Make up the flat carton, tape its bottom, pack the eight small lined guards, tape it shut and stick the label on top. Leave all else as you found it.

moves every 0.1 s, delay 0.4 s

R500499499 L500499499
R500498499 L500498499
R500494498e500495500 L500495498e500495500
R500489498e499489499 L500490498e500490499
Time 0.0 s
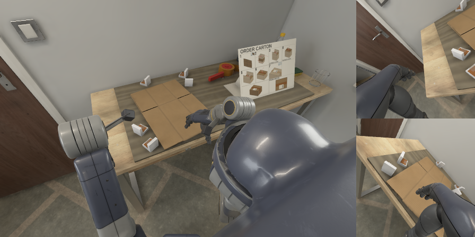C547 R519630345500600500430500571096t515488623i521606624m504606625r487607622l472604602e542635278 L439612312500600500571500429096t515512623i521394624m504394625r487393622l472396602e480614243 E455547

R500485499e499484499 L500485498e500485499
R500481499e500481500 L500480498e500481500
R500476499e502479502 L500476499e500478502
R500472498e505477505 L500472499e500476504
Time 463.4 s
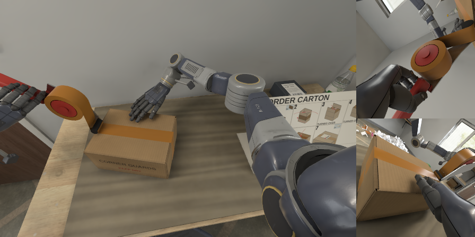C550 R474630359482597484431475432030t556604574i527643597m504654601r482645598l461623585e545574330 L389582338517497598415550516012t528465623i525433627m504443624r488449619l473444609e395613231 E480550

R501509499m502485514r500499501 L498505501495498485500
L497503500496498486500e507506496
L497503500497499487500t494458478i500527488r502507497l497498500
Rm501485515 L499502500498499492500
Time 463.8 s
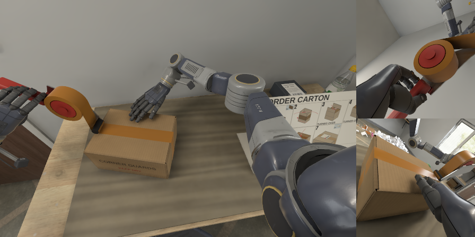C550 R474630359482597483431475432030t556604574i527643597m504654601r482645598l461623585e545574330 L388585338514500599429570510014t524468624i527437626m505442624r488446621l473444609e399618230 E480550

Rm501484515 Li500523489r502511495l498501500
Lt497456477i498521491r501513494l500502500
Li495519492l501502500
Li494517493l502500500
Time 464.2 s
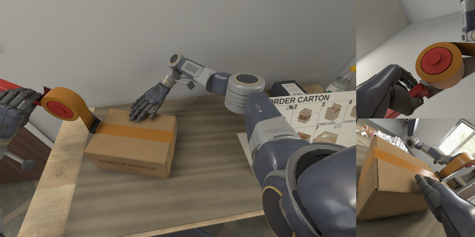C550 R474630359482597483431475432030t556604574i527643597m504654601r482645598l461623585e545574329 L387587339513503599443582505015t515470624i519439625m505440624r487442623l472443609e403621228 E480550

Li498520491
hold
Ll501503499
Li495518492r503513494l501503499
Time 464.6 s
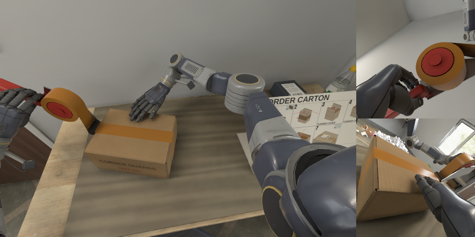C550 R474630359482597483431475432030t556604574i527643597m504654601r482645598l461623585e545574330 L387587339512504599445584504015t513471624i521441625m505441624r486442622l470442610e404621228 E480550

Rm502483515 L500502500500500498500
L497504501500500495500
Ri499498502 L495504501499500494500i496519491l502502500
L495503501499499494500
L495503500499499494500e507504504
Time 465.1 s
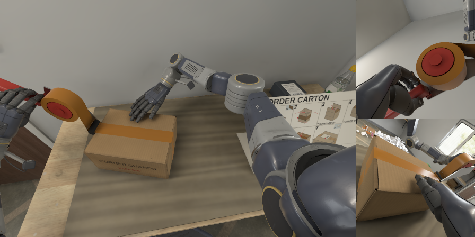C550 R474630359482597483431475432030t556604574i527643597m504654601r482645598l461623585e545574330 L387587339512504599446584504015t513472625i525441625m505441624r487442622l472443609e404621228 E480550

Rm501483516 L496504500500499493500
Ri500498503 L497504500500499493500t504453477i498513494r502515493
Rr499499500 L496504500499499494500
L496504500499499494500
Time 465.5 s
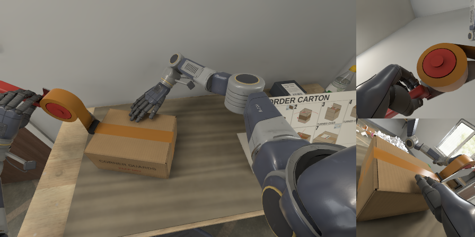C550 R474630359482597483431475432030t556604574i527643597m505654601r482645598l461623585e545574329 L385589339512504599453588502016t511473625i522443624m505442624r487442622l472441610e405622228 E480550

Ri500498502 L497505500499499494500t506452477r501514493
Ri500499501r500500501 L498507500499500494500
Rr500501500 L499507500499500494500
Ri500498502r500500501 L500507500499499493500
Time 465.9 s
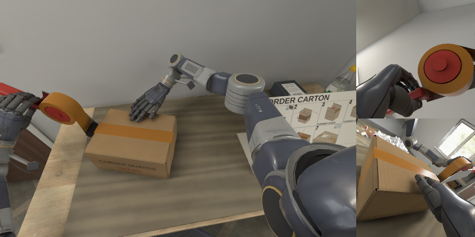C550 R474630359482597483431475432030t556604574i527643597m504654601r482645597l461623585e545574329 L383591339512504599461592501015t509474624i520445623m505443624r488441622l472440610e407623229 E480550

Rm501482517r500499501 L500506500499499494500t507452477i501512495r502514493l500504499
L500503499499500496500
Rm501481517 L500501499
Rm501482517
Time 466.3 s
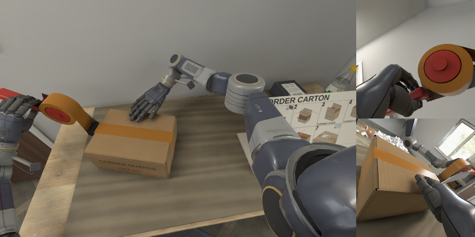C550 R474630359482597483431475432030t556604574i527644597m504654601r482645597l461623585e545574329 L381594340511504599468595499016t510474625i520445623m505443624r487442622l472441610e409624229 E480550

Lt508452477i498511496r501514493l500503499
Rm501481516r501499501
Rm501483516
Rm501482516 L502499500
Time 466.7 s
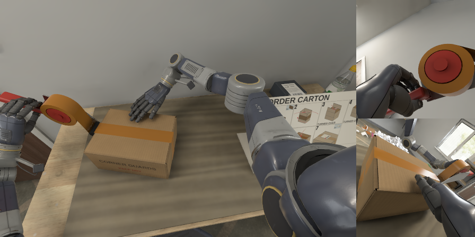C550 R474630359482597483431475432030t556604574i527643597m504654601r482645597l461623585e545574329 L381597340511505599473596498016t511475625i522445623m505443623r488442622l472441610e411625229 E480550

Ri499499502m501481516 Lt509452476r502514492l500504499
hold
hold
Ri500499501m501481517 L503501499499499494500t510452477i500510496m500512494r502513493
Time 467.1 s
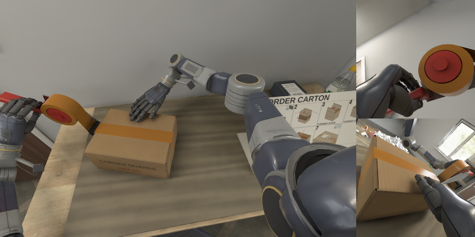C550 R474630359482597483431475432030t556604574i527643597m504654601r482644598l461623585e545574329 L381597340511505599473596498016t511474625i521445624m505443623r487442621l472441610e411625229 E480550

L505502499499498489500
L506503498499497487500t512451476
Ri499500500r500500501 L507504498499498486500i499508497r502513493l500506498
L507504499498499486500t515450475i499506497m499511494l499508498
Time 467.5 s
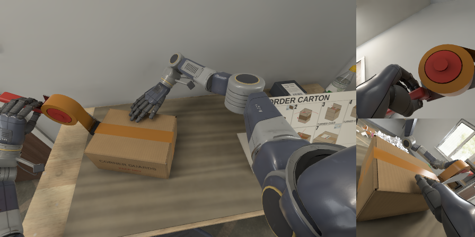C550 R474630359482597483431475432030t556604574i527644597m504653602r482644598l461623585e545574329 L381597340511505599472596498016t511475625i521445624m505443623r487442621l472441610e411625229 E480550

L508504500498500487500t517449475i499505498r501514493
Ri500499500r500497503 L507503500499500490500t519449475i499503499r500513493l497510498
Rr500496504 Lt520448475
Ri500499501m497481517r500497502 Lt521448475i500502499l496511498
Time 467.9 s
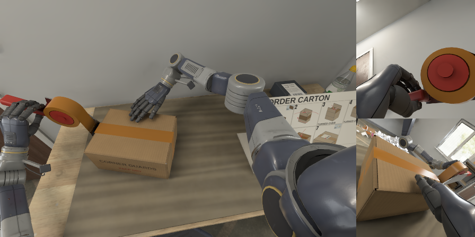C550 R474630359482597483431475432030t556604574i527644597m505654601r483645597l461623585e546574329 L382599339508505600489599496015t507476624i521448623m506443623r489439621l474436610e417628227 E480550

Ri500499501r499501499 Lt522448474r500513493
Ri500500501m496481517r499501499 Lt523448474r500512494l496511498
hold
Rm495481517 L505502500l495510498
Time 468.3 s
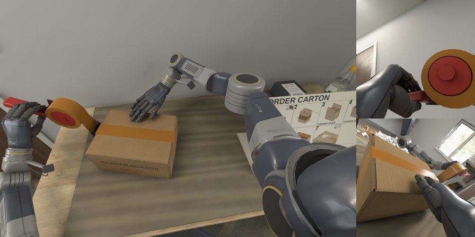C550 R475630359481597483432475432030t556604574i527643596m507653602r483644598l461623585e545574330 L383600339508506600496600495016t506476624i520448623m505443623r488438621l474435610e420630226 E480550

Ri500501499 L505506500i500501500
Ri501500500m495481518 L506509501t523448473
Ri500500499m494481518 L507509501500500496500i500502499l496508498
Ri500501499m493480518 L508509501i499503498m500512493e509503503
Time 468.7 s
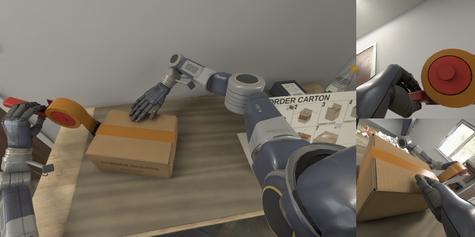C550 R475630359481597483432475431030t556604574i527644597m507654601r482645597l461623585e546574329 L383600339508506600495600495016t506477624i521448623m505443623r487438620l473435610e419630226 E480550

Ri500499501m493482517 L507510501i499503499e509503504
Ri500499501m492481517 L507510500499501496500l496509498e507503503
L507509500
Rm492481517 L506505501
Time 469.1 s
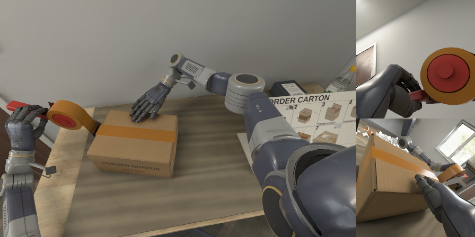C550 R475630359481597483432475431030t556604574i527644596m507654602r482645597l461623585e545574329 L382604339507505600495600495016t507476624i521447623m504443623r487439620l472436610e420630227 E480550

L506502501t523448473
Rm492481516
Rm492481516
Rm491481515 Ll496509498
